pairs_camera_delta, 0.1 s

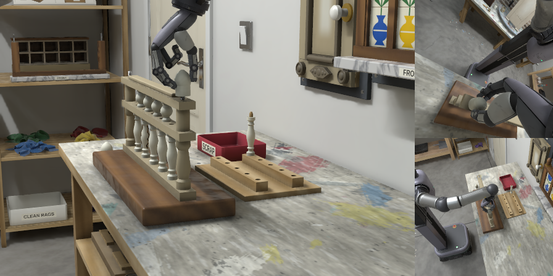R -44 -101 1099, 31 94 17, -95 29 12, 21, tips 11 21 104, 20 54 106, 5 55 106, -8 36 47. Base. Camera 364, 0 -98 -20

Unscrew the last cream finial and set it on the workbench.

position x=+0 y=-1 z=+0 rotation rx=-0.2 ry=-0.5 rz=+0.0 grip=-14 thumb thumb_x=+2 thumb_y=+16 thumb_z=-4 index index_x=-2 index_y=-10 index_z=-3 middle middle_x=+0 middle_y=-10 middle_z=-4 ring ring_x=+0 ring_y=+0 ring_z=+0 | base forward=+0 left=+0 turn_left=+0.0
